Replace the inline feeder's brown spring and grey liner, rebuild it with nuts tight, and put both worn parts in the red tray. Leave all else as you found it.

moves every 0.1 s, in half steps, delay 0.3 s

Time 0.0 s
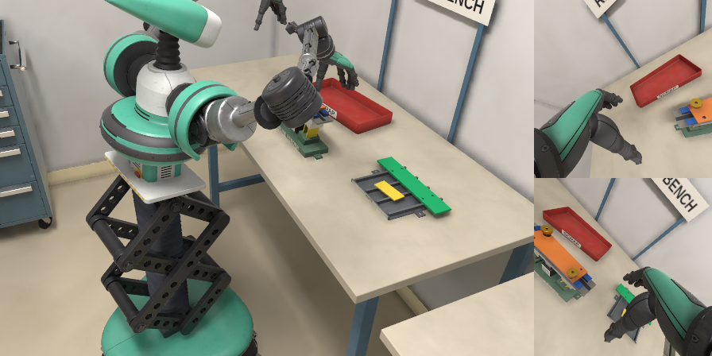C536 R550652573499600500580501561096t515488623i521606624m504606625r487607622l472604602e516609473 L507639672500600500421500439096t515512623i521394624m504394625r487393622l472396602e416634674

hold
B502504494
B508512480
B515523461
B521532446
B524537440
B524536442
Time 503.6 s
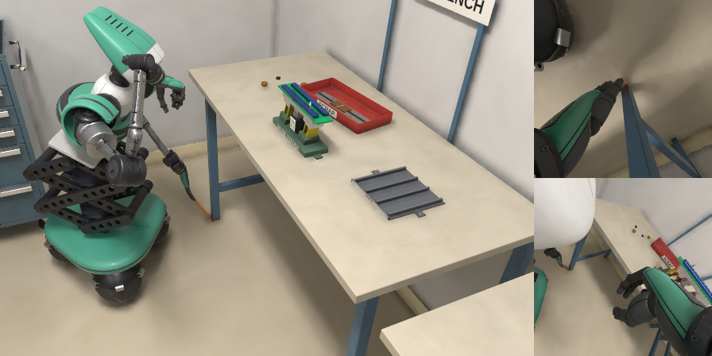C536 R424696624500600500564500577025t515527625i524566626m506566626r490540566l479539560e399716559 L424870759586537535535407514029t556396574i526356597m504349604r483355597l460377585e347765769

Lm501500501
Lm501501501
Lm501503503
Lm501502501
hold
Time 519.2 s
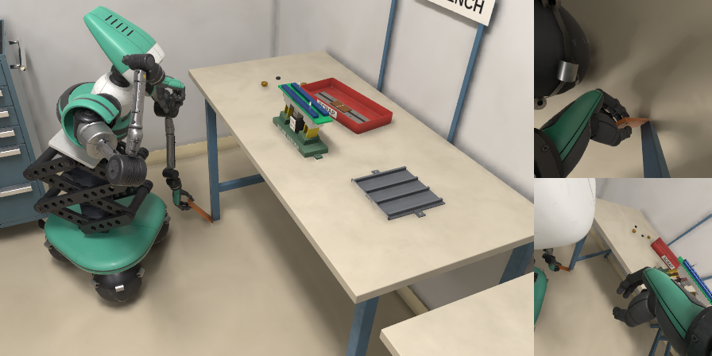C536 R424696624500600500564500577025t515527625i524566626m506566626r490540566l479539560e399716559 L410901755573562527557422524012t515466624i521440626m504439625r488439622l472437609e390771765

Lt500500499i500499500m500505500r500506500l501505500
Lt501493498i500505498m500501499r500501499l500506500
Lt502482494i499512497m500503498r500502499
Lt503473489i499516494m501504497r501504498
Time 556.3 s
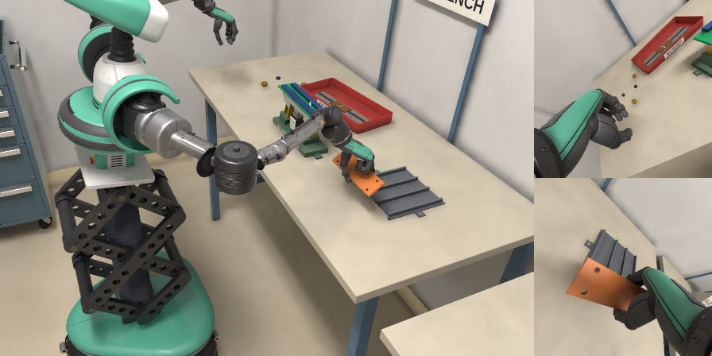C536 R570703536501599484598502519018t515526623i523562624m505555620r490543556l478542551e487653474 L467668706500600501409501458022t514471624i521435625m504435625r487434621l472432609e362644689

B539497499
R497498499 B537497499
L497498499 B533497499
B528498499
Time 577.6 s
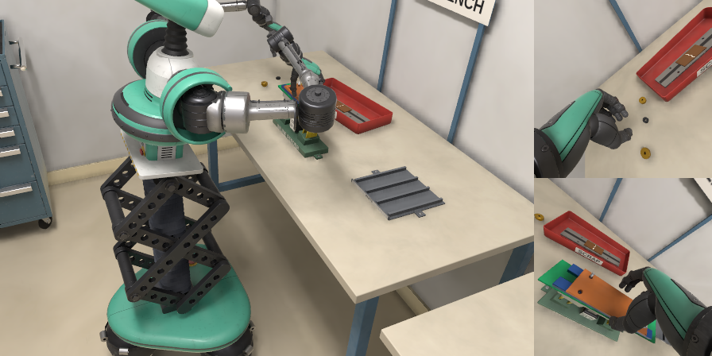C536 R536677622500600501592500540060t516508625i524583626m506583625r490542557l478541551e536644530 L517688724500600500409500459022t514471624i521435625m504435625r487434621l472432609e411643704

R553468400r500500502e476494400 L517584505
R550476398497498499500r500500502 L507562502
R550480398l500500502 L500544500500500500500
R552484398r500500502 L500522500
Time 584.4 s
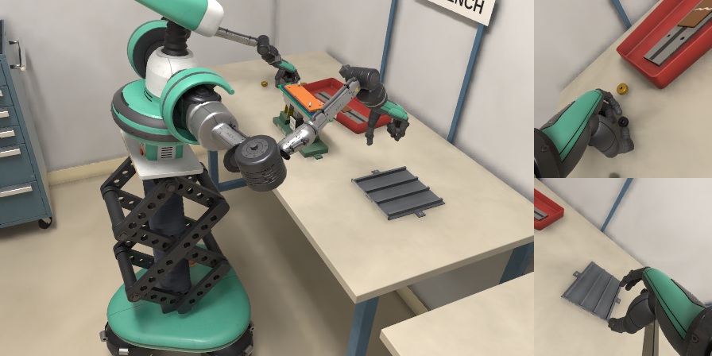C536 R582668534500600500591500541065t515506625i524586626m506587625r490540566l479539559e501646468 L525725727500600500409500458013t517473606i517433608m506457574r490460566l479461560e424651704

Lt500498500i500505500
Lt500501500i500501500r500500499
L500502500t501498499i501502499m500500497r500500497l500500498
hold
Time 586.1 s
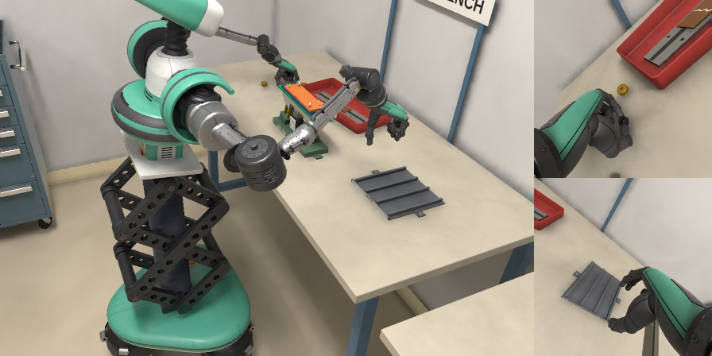C536 R582668534500600500591500541065t515506625i524586626m506587625r490540566l479539559e501646468 L526724727500600500409500458007t518469606i518438608m506456565r490459558l478460553e424651704

L506412447
L507416425
L509422414e497474499
L510434405e512472498
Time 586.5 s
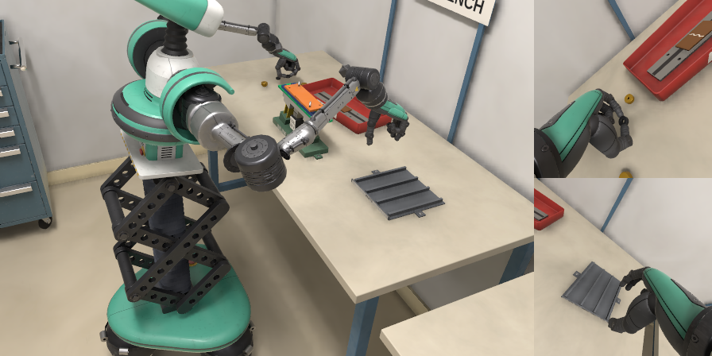C536 R582668534500600500591500541065t515506625i524586626m506587625r490540566l479539559e501646468 L526710723500600500409500458007t518469606i518438608m506456565r490458558l478459553e421648704

L511440402
L510450398
L513452395
L512456393
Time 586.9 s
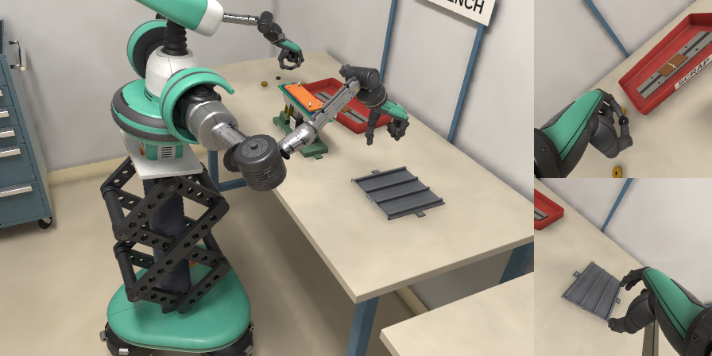C536 R582668534500600500591500541065t515506625i524586626m506587625r490540566l479539559e501646468 L528695705500600500409501458007t518469606i518438608m506455565r490458558l478459553e420643704

L511460391
L511462391e551468488
L512464389
L512468389
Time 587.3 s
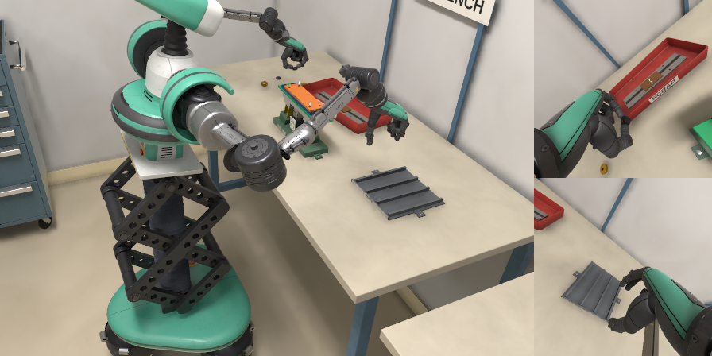C536 R582668534500600500591500541065t515506625i524586626m506587625r490540566l479539559e501646468 L531685683500600500409500458007t518469606i518439608m506455565r490458558l478459553e427639703

L512470389
L511474390
L510476388e571468457
L512478387e571466450
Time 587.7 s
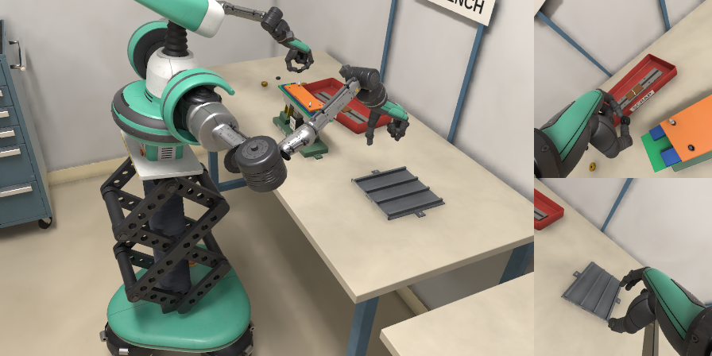C536 R582668534500600500591500541065t515506625i524586626m506587625r490540566l479539559e501647468 L533678660500600500409500458007t518469606i518439608m506455565r490458558l478459553e438633699

L514480386e571468444
L514484386e573476437
L511490385t499498498e569478432
L512498389i501504498e565482427
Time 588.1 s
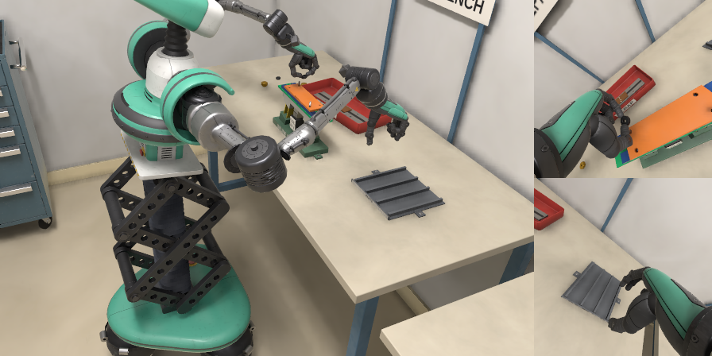C536 R582668534500600500591500541065t515506625i524586626m506587625r490540566l479539559e501646468 L536673637500600500409500458007t518469606i518439608m506455565r490458558l478459553e453627691

L512506393
L509518420
L504528454t500500499i501503498m500500501
L500528483m500500502r499500501l500500501
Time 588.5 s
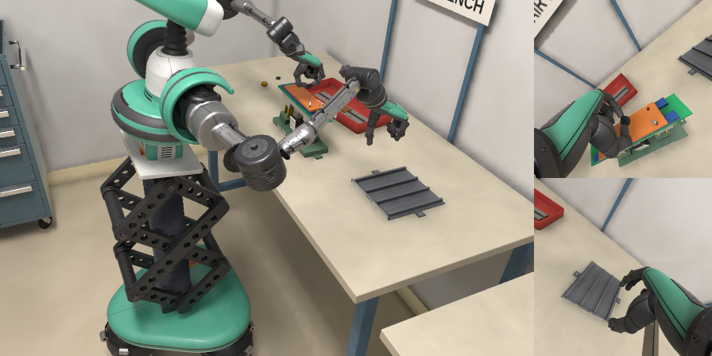C536 R582668534500600500591500541065t515506625i524586626m506587625r490540566l479539559e501646468 L539672614500600500409500458007t517469606i518439608m506455565r490458558l478459553e467622677

L499520498i500503499r500500502
L501510502t500499499m500501502
hold
hold
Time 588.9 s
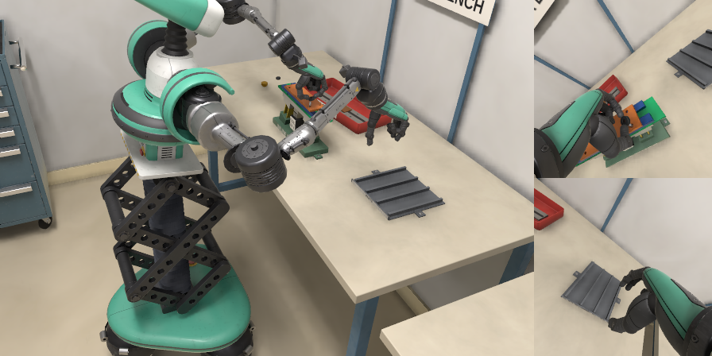C536 R582668534500600500591500541065t515506625i524586626m506587625r490540566l479539559e501646468 L540677605500600500409500458007t517469606i519439607m506456566r490458558l478459553e474623669

hold
hold
hold
L496500501
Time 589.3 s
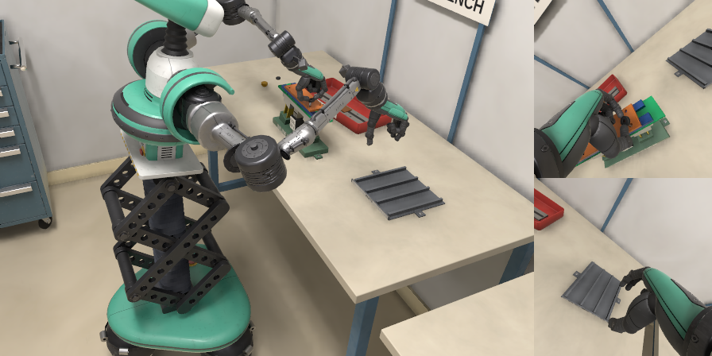C536 R582668534500600500591500541065t515506625i524586626m506587625r490540566l479539559e501646468 L540678605500600500409500458006t517469606i518439608m506457568r490458560l478459554e474624669

L496502501502500499500
L496506501
L496508501
L498508501
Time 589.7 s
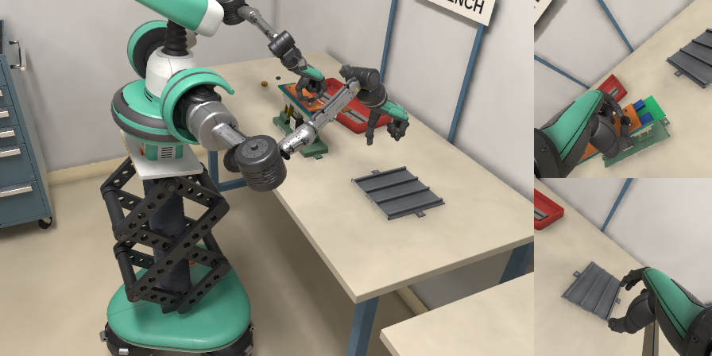C536 R582668534500600500591500541065t515506625i524586626m506587625r490540566l479539559e501646468 L540678605500600500409500458006t517469606i518439608m506457568r490458560l478459554e474624669

L500508500
L500508500
L500510500
L500510500
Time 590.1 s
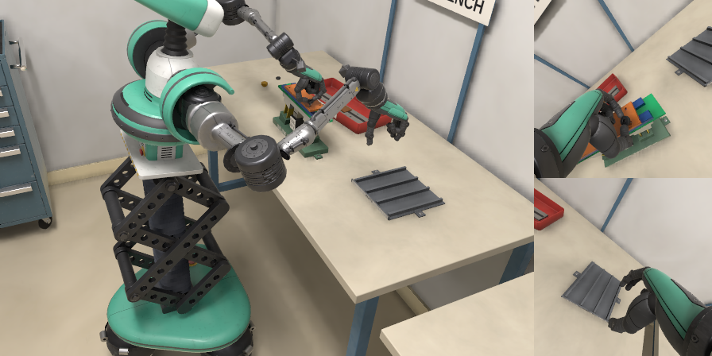C536 R582668534500600500591500541065t515506625i524586626m506587625r490540566l479539559e501646468 L539679605500600500409501458006t517469606i518439608m506457568r490458560l478459554e474624669

L500510500
L500512500
L500512500
L500510500
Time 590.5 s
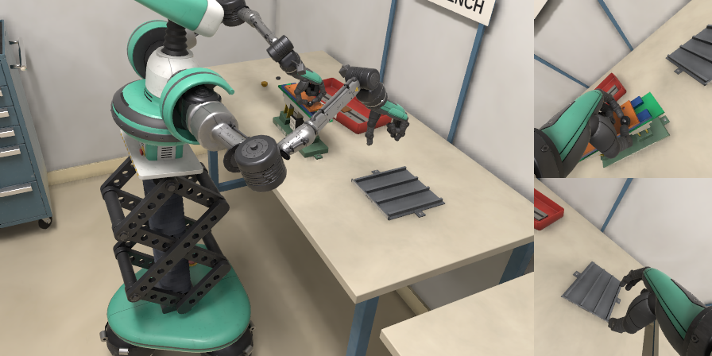C536 R582668534500600500591500541065t515506625i524586626m506587625r490540566l479539559e501646468 L539681605500600500409500458006t517469606i518439608m506457568r490458560l478459554e475625669

L500500500
hold
hold
hold
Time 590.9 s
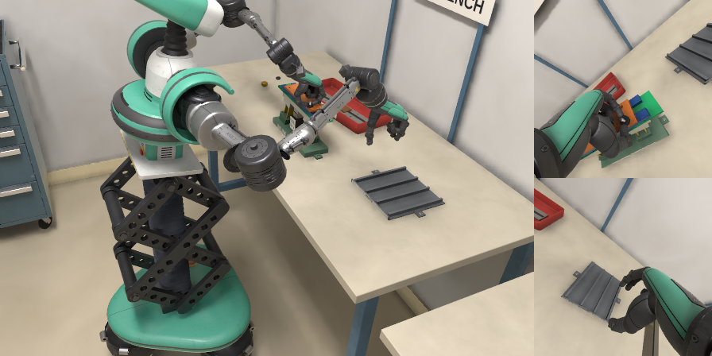C536 R582668534500600500591500541065t515506625i524586626m506587625r490540566l479539559e501646468 L539683605501600500409501458006t517469605i518439608m506457568r490458560l478459554e475626669

hold
hold
Lr500500501l501501501
L500498500i500501499l500500501
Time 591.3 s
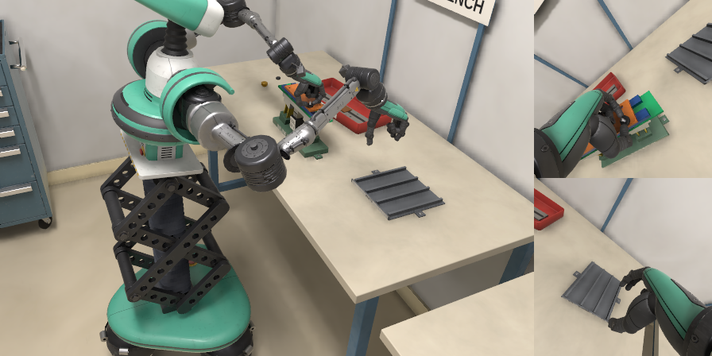C536 R582668534500600500591500541065t515506625i524586626m506587625r490540566l479539559e501646468 L539683605500600500409500458006t517469606i518439608m506457568r490458560l478459554e475626669

Lt500501500i500499500r500500499l500499500
Lr500500499l500499499
Lt500502500i500498500
Lt500503500i500497500
Lt499505500i499494500m500500501r500500501l500501501
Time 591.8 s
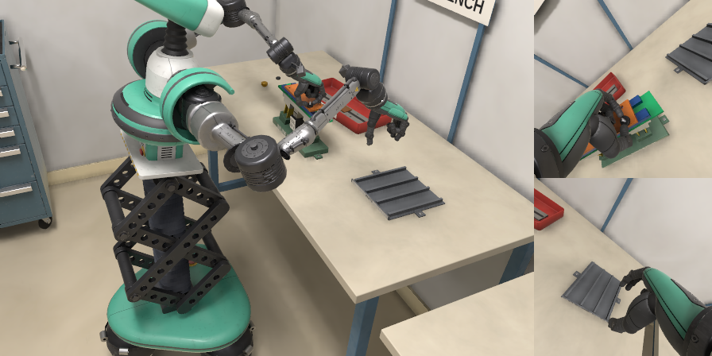C536 R582668534500600500591500541065t515506625i524586626m506587625r490540566l479539559e501646468 L539682605500600500409500458007t517469606i518438608m506457568r490458560l478459554e475626669

Li499494500m500500503r500500502l500502503
Lt500503501m500500505l500501504
Lr500500502l501501504
Lm500500503r499500502
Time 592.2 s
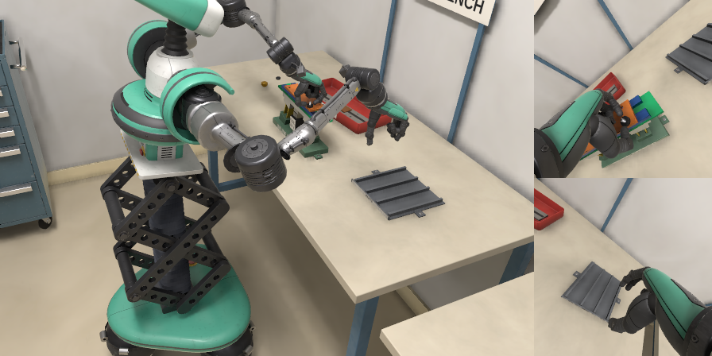C536 R582668534500600500591500541065t515506625i524586626m506587625r490540566l479539559e501646468 L539682605500600500409500458014t517474606i517434608m506457568r490458560l478459554e475626669

L500498500m500500502
L500496500r500500502l500500501
L500486500r500500502
L499474503
L497464514r500501501
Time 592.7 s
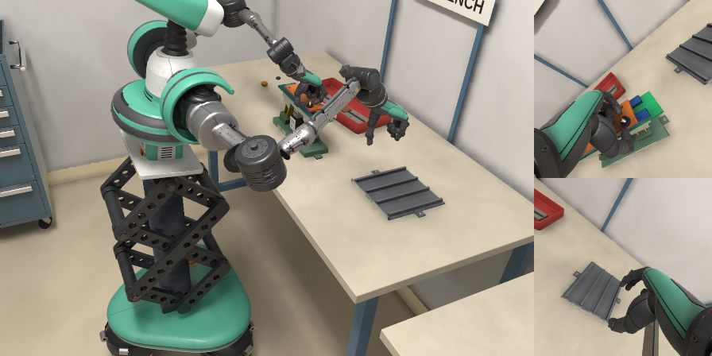C536 R582668534500600500591500541065t515506625i524586626m506587625r490540566l479539559e501646468 L539682605500600500409500458017t517476607i517431608m506457573r490459563l479461559e475626669

L493460528r500501501
L490468559
L488482590e445498565
L484494608r500500501
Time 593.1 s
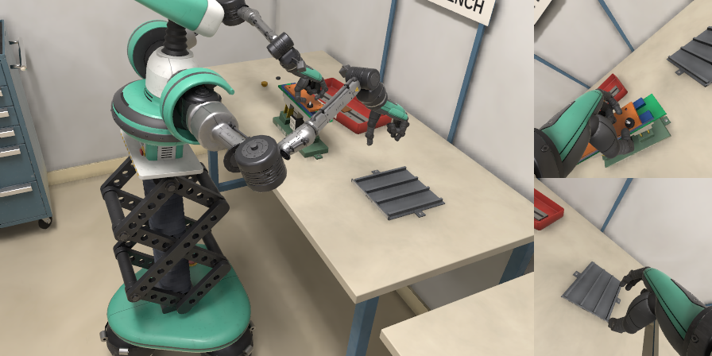C536 R582668534500600500591500541065t515506625i524586626m506587625r490540566l479539559e501646468 L539678606500600500409501458017t517476607i517431608m506457574r490459565l478461559e474625670

L483500611
L483506611
L485508610e424522560
L483512611e421520552
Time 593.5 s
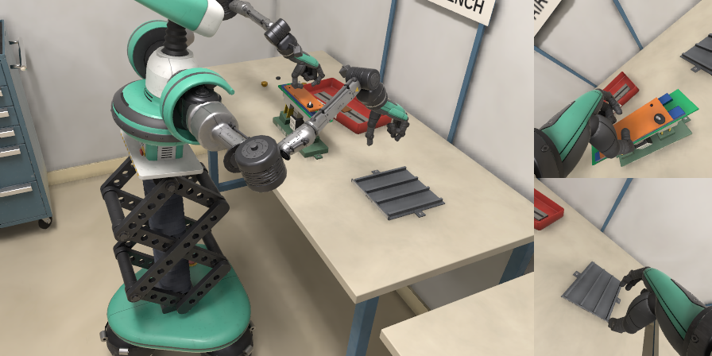C536 R582668534500600500591500541065t515506625i524586626m506587625r490540566l479539559e501646468 L537673622501600500409501458017t517476607i517431608m506457574r490460566l479461559e464624682

L483512611e425524545
L483514611500502500500e425528538
L484516608e428524531
L482522609
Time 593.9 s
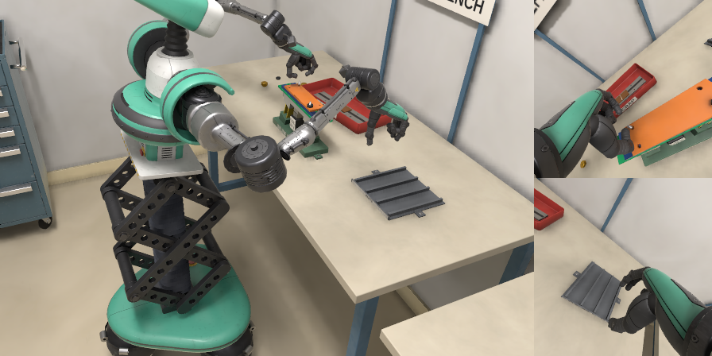C536 R582668534500600500591500541065t515506625i524586626m506587625r490540566l479539559e501647468 L533675645500600500409500458017t517476607i517431608m506457574r490460566l479461559e448629694

L484518608
L485522610
L484524608
L484526608
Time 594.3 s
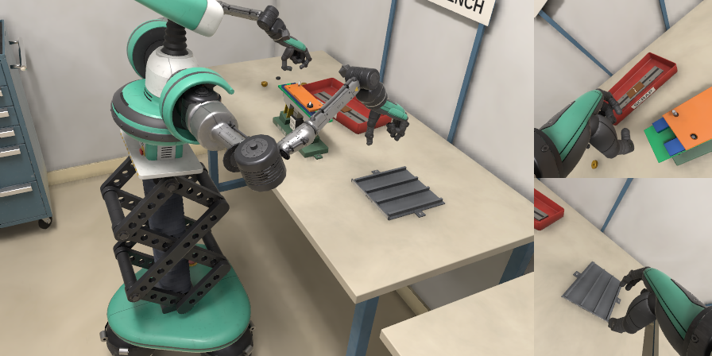C536 R582668534500600500591500541065t515506625i524586626m506587625r490540566l479539559e501646468 L530679668500600500409500459017t517476607i517431608m506457574r490460566l479461559e433635701

L484528606
L486530605e469510503
L486530605500500500500
L486532605
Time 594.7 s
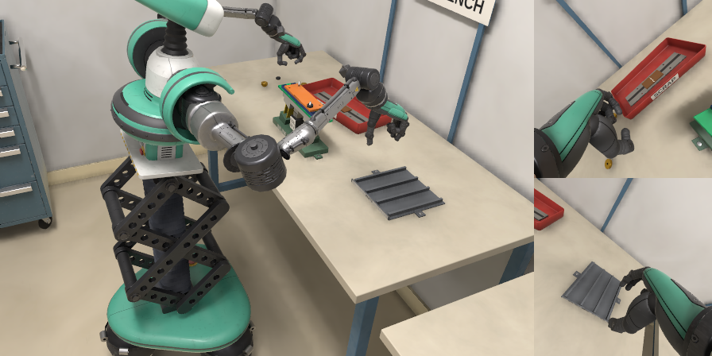C536 R582668534500600500591500541065t515506625i524586626m506587625r490540566l479539559e501646468 L526684690500600500409500459017t517476607i517431608m506457574r490460566l479461559e421640704

L485538604500500500500
L484542602
L485546599
L487552597
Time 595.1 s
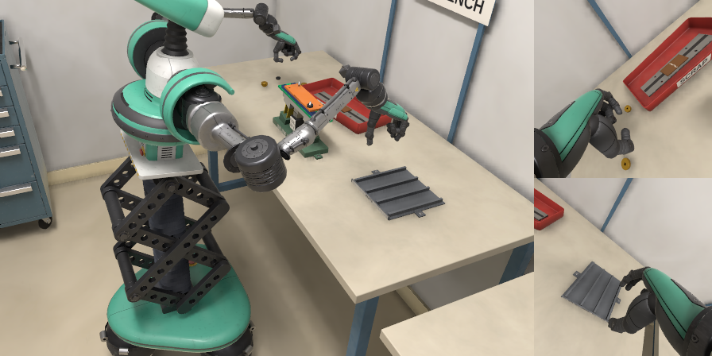C536 R582668534500600500591500541065t515506625i524586626m506587625r490540566l479539559e501646468 L523691712500600500409500459017t517476607i517431608m506457574r490460566l479461559e416643704

L489560591
L489570581e519512499
L491576567
L494568543
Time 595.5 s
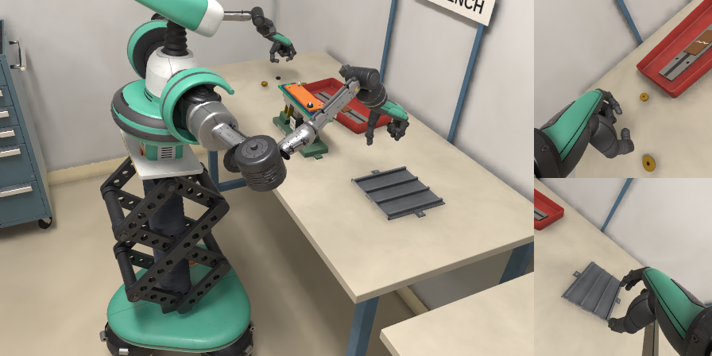C536 R582668534500600500591500541065t515506625i524586626m506587625r490540566l479539559e501646468 L520700733500600500409500459017t517476607i517431608m506457574r490460566l479461559e415646704

L497556520500500500500
L500536504
L500522500
L500510500
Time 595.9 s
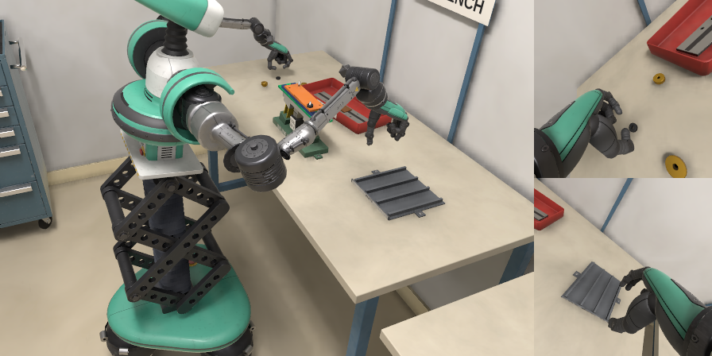C536 R582668534500600500591500541065t515506625i524586626m506587625r490540566l479539559e501646468 L517715747500600500409500459017t517476607i517431608m506457574r490460566l479461559e420650704

hold
hold
hold
hold
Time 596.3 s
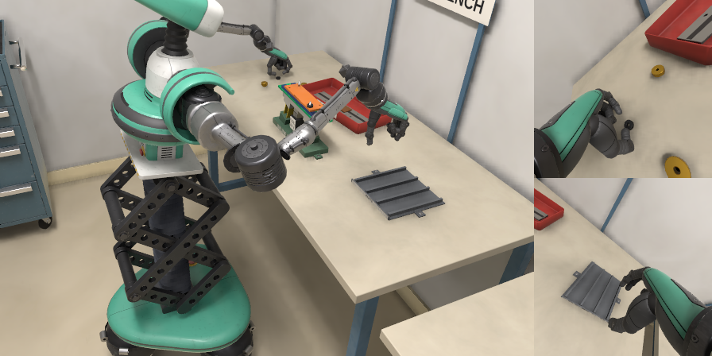C536 R582668534500600500591500541065t515506625i524586626m506587625r490540566l479539559e501646468 L517721748500600500409500460017t517476607i517431608m506457574r490460566l479461559e422652704

L499500498
L497504497
L497508497
L497508497
L497508497
L497510499
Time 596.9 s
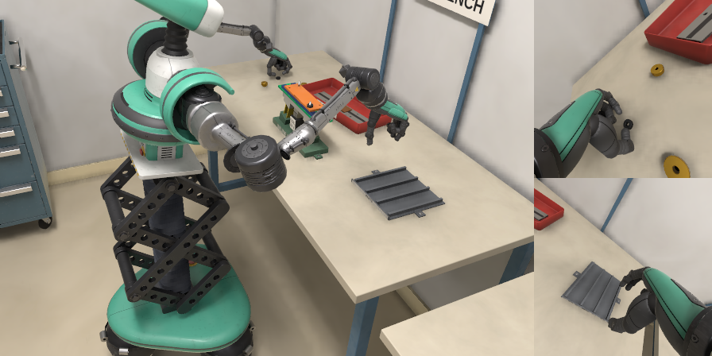C536 R582668534500600500591500541065t515506625i524586626m506587625r490540566l479539559e501646468 L517721748500600500409500459017t517476607i517431608m506457574r490460566l479461559e421652704

L499510498
L500510500
L500510500
L500510500
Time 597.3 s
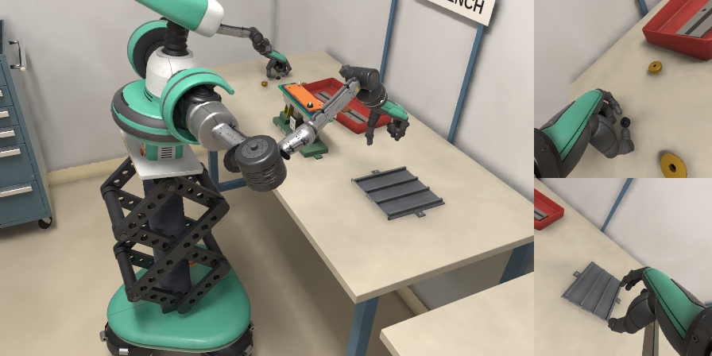C536 R582668534500600500591500541065t515506625i524586626m506587625r490540566l479539559e501646468 L517723747500600500409500459017t517476607i517431608m506457574r490460566l479461559e421652704

L499508498
L499510498
L500498500
L500498500i500499501
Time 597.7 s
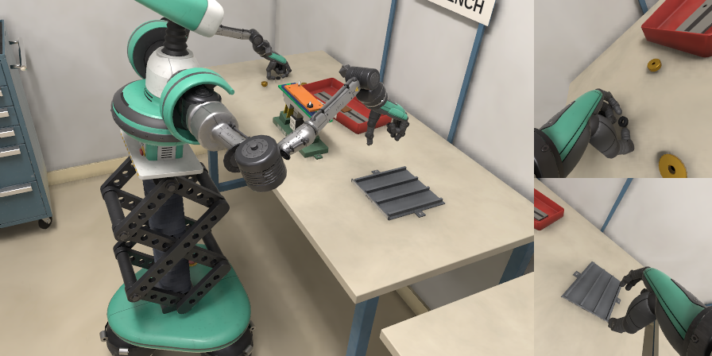C536 R582668534500600500591500541065t515506625i524586626m506587625r490540566l479539559e501646468 L517725747500600500409500459017t517476607i517431607m506457574r490460566l479461559e421653704

hold
hold
hold
hold
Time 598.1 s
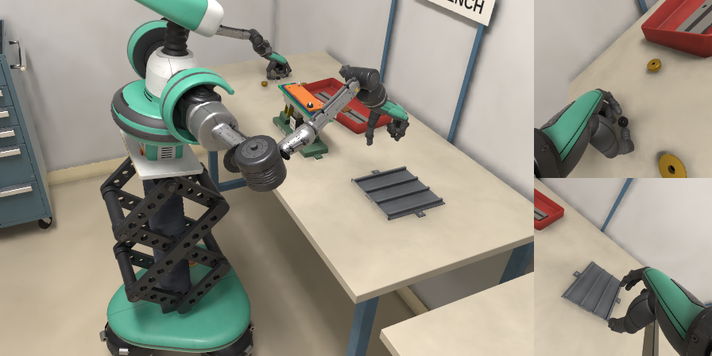C536 R582668534500600500591500541065t515506625i524586626m506587625r490540566l479539559e501646468 L517725747500600500409500459017t517476607i517431608m506457574r490460566l479461559e422653704

Lt500495500i500505500
hold
Li501505500
Li501505500
Li501505500
Lt500498500i500505500
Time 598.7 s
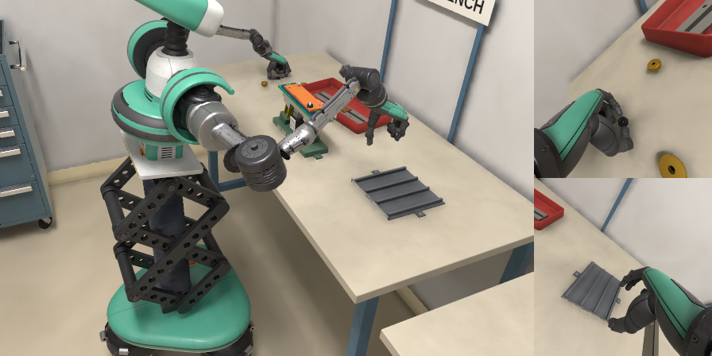C536 R582668534500600500591500541065t515506625i524586626m506587625r490540566l479539559e501646468 L517725747500600500409500459011t517472607i517435608m506457574r490460566l479461559e421653704

Lt501501499i500501499
L499502498t501498498i500502498m500500499r500500498l500500499
Lt501497498m500500497r500500497l501500497
Lt500496499i500503499
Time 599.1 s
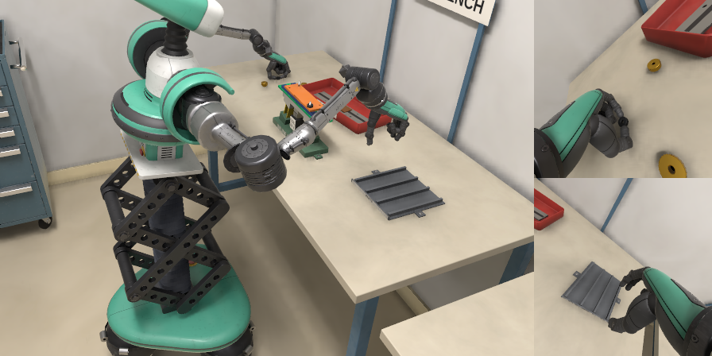C536 R582668534500600500591500541065t515506625i524586626m506587625r490540566l479539559e501646468 L517725747500600500409500459008t517471607i518439608m506457574r490460566l479461559e422653704

L498502501i501504499m500500497r500500497l501499497
Lm500500497r500500497
Lm500500497l500500498
Lm500500497r500500497l500500498
